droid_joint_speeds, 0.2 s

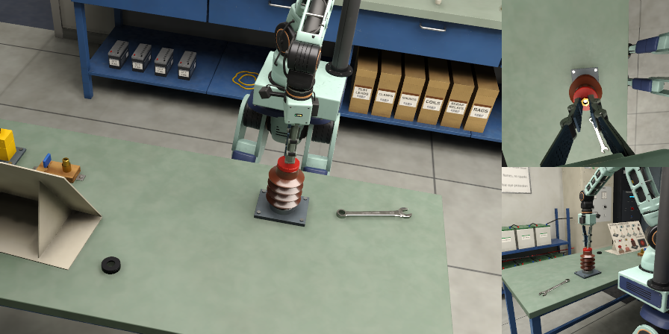R joints -45 18 -41 108 14 58 73, 462 77 199, 1 0 -100, -97 -25 -1, 16. Torso joints 371. Base. Camera 1736 218 1205, -75 -14 -64, -25 97 8

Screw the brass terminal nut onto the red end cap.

[-0.28, 0.12, -0.36, -0.04, 0.15, 0.08, 1.95, 0.95, 0.000, 0.000, 0.000, 0.00]
